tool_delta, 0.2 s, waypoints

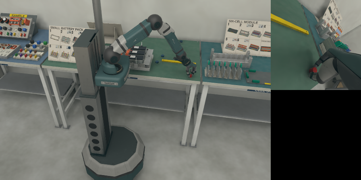R 425 1088 1537, 5 99 -10, 89 0 45, 6, tips 15 31 124, 16 60 125, 7 44 69. Base. Camera 1947, -1 63 78, 100 1 0

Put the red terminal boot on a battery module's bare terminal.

R501498492500500500494t501510497i502490497m500500498 B500500500
